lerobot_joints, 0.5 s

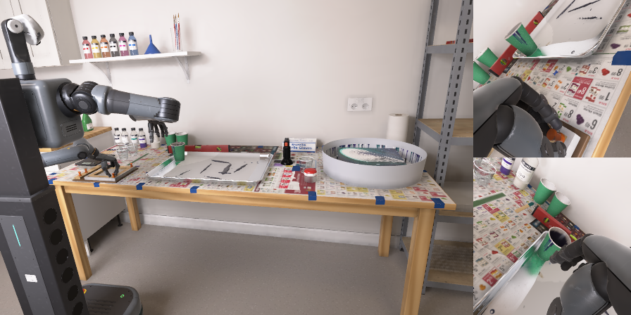R joints 24 75 -41 128 38 -63 63, 537 -240 224, 0 2 -100, 100 2 0, 96, tips 17 -13 122, 29 104 124, 6 107 125, -18 107 121. L joints 1 24 -51 112 0 -55 24, 435 1 49, 7 -3 -100, -82 57 -7, 15, tips 17 -31 123, 25 -62 125, 6 -64 125, -13 -40 66. Torso joints 716. Base. Camera -928 -974 603, 93 19 -31, 18 -98 -6
{"right_j1.pos": 23.7, "right_j2.pos": 75.2, "right_j3.pos": -40.8, "right_j4.pos": 128.2, "right_j5.pos": 37.7, "right_j6.pos": -62.7, "right_j7.pos": 62.7, "right_grip.pos": 100, "right_thumb_x.pos": 16.8, "right_thumb_y.pos": -12.7, "right_thumb_z.pos": 121.9, "right_index_x.pos": 28.9, "right_index_y.pos": 104.1, "right_index_z.pos": 124.2, "right_middle_x.pos": 5.6, "right_middle_y.pos": 107.1, "right_middle_z.pos": 124.6, "right_ring_x.pos": -18.0, "right_ring_y.pos": 106.9, "right_ring_z.pos": 121.1, "left_j1.pos": 0.9, "left_j2.pos": 23.8, "left_j3.pos": -50.8, "left_j4.pos": 112.1, "left_j5.pos": -0.5, "left_j6.pos": -55.2, "left_j7.pos": 23.7, "left_grip.pos": 16, "left_thumb_x.pos": 16.6, "left_thumb_y.pos": -30.9, "left_thumb_z.pos": 123.2, "left_index_x.pos": 24.8, "left_index_y.pos": -61.6, "left_index_z.pos": 124.7, "left_middle_x.pos": 5.6, "left_middle_y.pos": -63.8, "left_middle_z.pos": 124.5, "left_ring_x.pos": -13.1, "left_ring_y.pos": -40.0, "left_ring_z.pos": 66.3, "t1.pos": 716.3, "forward.pos": 0.0, "left.pos": 0.0, "turn_left.pos": 0.0}

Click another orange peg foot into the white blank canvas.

{"right_j1.pos": 23.7, "right_j2.pos": 75.2, "right_j3.pos": -40.8, "right_j4.pos": 128.2, "right_j5.pos": 37.7, "right_j6.pos": -62.7, "right_j7.pos": 62.7, "right_grip.pos": 100, "right_thumb_x.pos": 16.7, "right_thumb_y.pos": -12.7, "right_thumb_z.pos": 122.2, "right_index_x.pos": 28.6, "right_index_y.pos": 105.5, "right_index_z.pos": 123.9, "right_middle_x.pos": 5.6, "right_middle_y.pos": 107.0, "right_middle_z.pos": 124.6, "right_ring_x.pos": -18.0, "right_ring_y.pos": 106.8, "right_ring_z.pos": 121.1, "left_j1.pos": 0.9, "left_j2.pos": 23.9, "left_j3.pos": -50.8, "left_j4.pos": 112.1, "left_j5.pos": -0.5, "left_j6.pos": -55.2, "left_j7.pos": 23.7, "left_grip.pos": 12, "left_thumb_x.pos": 16.6, "left_thumb_y.pos": -36.5, "left_thumb_z.pos": 123.2, "left_index_x.pos": 24.8, "left_index_y.pos": -61.6, "left_index_z.pos": 124.7, "left_middle_x.pos": 5.6, "left_middle_y.pos": -65.6, "left_middle_z.pos": 124.5, "left_ring_x.pos": -13.3, "left_ring_y.pos": -40.6, "left_ring_z.pos": 65.7, "t1.pos": 716.3, "forward.pos": 0.0, "left.pos": 0.0, "turn_left.pos": 0.0}
